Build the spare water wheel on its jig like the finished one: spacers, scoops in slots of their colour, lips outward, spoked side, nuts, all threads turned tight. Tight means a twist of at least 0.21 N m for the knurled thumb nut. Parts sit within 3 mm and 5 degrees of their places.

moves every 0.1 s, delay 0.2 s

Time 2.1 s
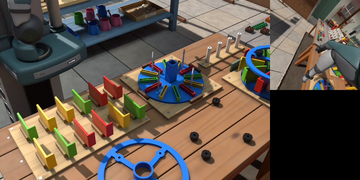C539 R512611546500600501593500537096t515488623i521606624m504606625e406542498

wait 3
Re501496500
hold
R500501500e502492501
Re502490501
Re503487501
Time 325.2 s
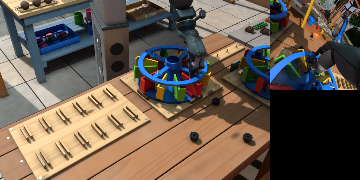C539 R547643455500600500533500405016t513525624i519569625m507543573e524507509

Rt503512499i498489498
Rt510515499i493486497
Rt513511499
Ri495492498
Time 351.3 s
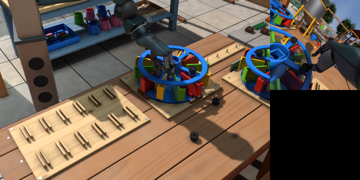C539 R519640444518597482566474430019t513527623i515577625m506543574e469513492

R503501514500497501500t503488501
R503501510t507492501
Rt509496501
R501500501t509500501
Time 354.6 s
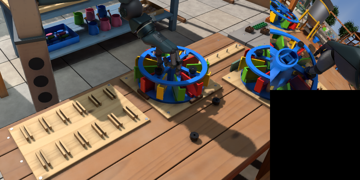C539 R526640448519597482570474433032t522513625i515577625m506543574e471514494

R488500491500503500500
R486501497t490498500
R485501503500501501500t491494500
R487502508t493491501
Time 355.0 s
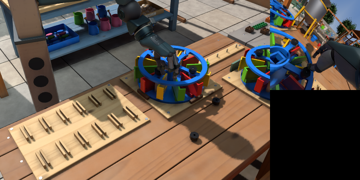C539 R522640443519597482567474430020t519525623i515577625m506543574e470514492

R489502512t496489501
R494501516500499500500t500489501
R499500519500497500500t502492501
R501500514t504495501
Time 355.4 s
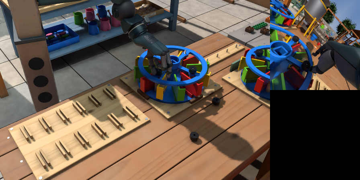C539 R518640447518597482567474430026t509519624i515577625m506543574e468513492

Rt504498501
R501500501t504502500
Rt503504500
hold
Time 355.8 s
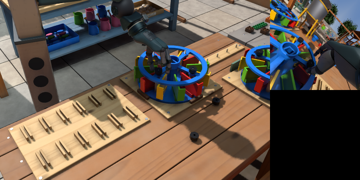C539 R518640451518597482569474432033t513512625i515577625m506543574e469512494

hold
R499501500503500503500i500499500
R499503501507500507500t500505499i500494499m500500499
R499505501509500510500t500501500i500499500m500501500
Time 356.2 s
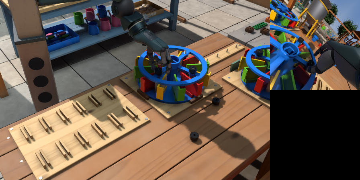C539 R518641452517597484569477432030t515516625i515577625m506543574e469511494

R499505501510499511500t500501500m500501500
R499504501508500509500m500500501
R499502501506500506500
hold
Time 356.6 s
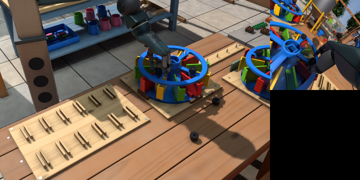C539 R517643452503600497571496430028t515517625i515576625m506544574e468510495

R500500500501500501500
hold
Rt500506500i500495500
hold
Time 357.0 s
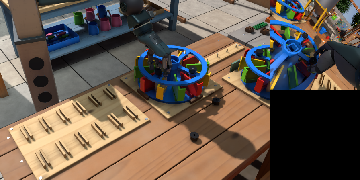C539 R517643453500600500572500430027t515517625i515576625m506544575e468510495

Ri500495500
Rt500505500i500495500
Rt500504500i500495500
Rt500504500i500495500
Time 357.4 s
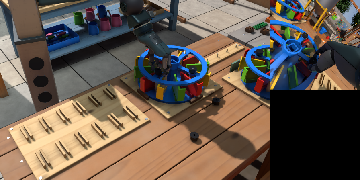C539 R517643453500600500572500430020t515523625i516571625m506543575e468510495

Rt500505500i500495500
Rt500505500i500495500
Rt500500499i500495500
Rt500504499i500496499m500500499
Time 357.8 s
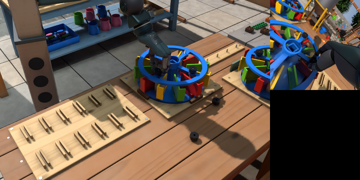C539 R517643453500600500572500430012t515527625i516566626m506543575e468510495

Rt501509497i501492497m500500497
Rt501514497i502488496
Rt501514496m500500497
Ri501488497m500500497
Ri501488496m500500497
Rm500500497
hold
